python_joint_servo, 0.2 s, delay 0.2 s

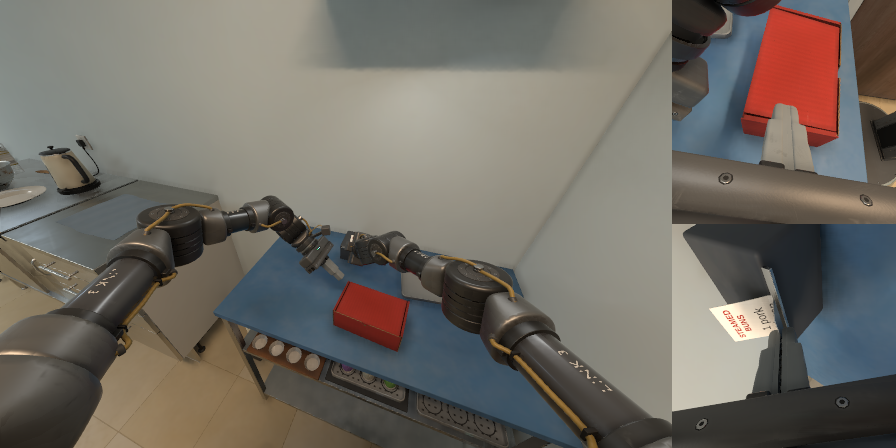R joints 74 -7 -96 37 -25 -20 31, 790 66 94, 71 31 -63, -69 12 -71, 0. L joints 84 24 -100 65 -47 43 38, 603 85 142, -19 -74 -64, -97 25 0, 0. Torso joints 778. Base. Camera 136 15 671, 80 14 -58, 17 -99 0
right.servo_j([1.294, -0.120, -1.680, 0.654, -0.429, -0.346, 0.547])
right.gripper.move(0.000)
left.servo_j([1.462, 0.427, -1.748, 1.135, -0.828, 0.756, 0.670])
left.gripper.move(0.000)
torso.move(0.778)
base.move(0.000, 0.000, 0.000)

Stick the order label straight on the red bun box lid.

right.servo_j([1.344, -0.071, -1.637, 0.791, -0.512, -0.414, 0.591])
left.servo_j([1.463, 0.430, -1.745, 1.143, -0.828, 0.751, 0.673])
